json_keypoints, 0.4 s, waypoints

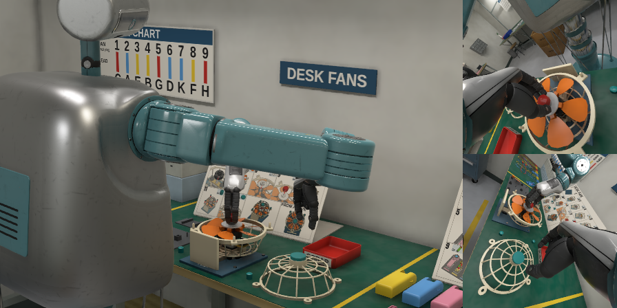R 472 -236 968, 0 -1 -100, 48 88 0, 31, tips 15 15 124, 15 79 126, 6 44 74. L 490 9 914, 0 0 -100, 73 68 0, 22, tips 15 -28 125, 24 -65 126, 7 -65 126. Base. Camera -754 -1112 1478, 72 65 -23, 67 -74 1
{"right": {"points": [471.6, -235.8, 1087.6, 459.5, -258.9, 967.7, 484.2, -213.9, 967.5], "thumb": [14.8, 14.7, 124.4], "index": [15.0, 78.5, 125.7], "middle": [6.2, 43.6, 74.2]}, "left": {"points": [489.9, 9.3, 1034.3, 505.1, 23.5, 914.3, 474.1, -5.1, 914.4], "thumb": [15.2, -28.0, 125.0], "index": [24.1, -65.3, 125.9], "middle": [6.6, -65.0, 125.9]}, "base": [0.0, 0.0, 0.000]}

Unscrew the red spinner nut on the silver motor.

{"right": {"points": [472.1, -235.2, 1086.9, 460.1, -258.0, 967.0, 484.5, -213.6, 966.9], "thumb": [14.0, 14.4, 124.4], "index": [15.9, 78.9, 125.8], "middle": [6.2, 43.7, 74.3]}, "left": {"points": [490.4, 9.4, 1033.9, 497.9, 18.6, 913.9, 482.6, 0.3, 913.9], "thumb": [17.1, -47.5, 118.1], "index": [22.2, -55.6, 122.9], "middle": [5.6, -55.4, 121.8]}, "base": [0.0, -0.2, 0.000]}
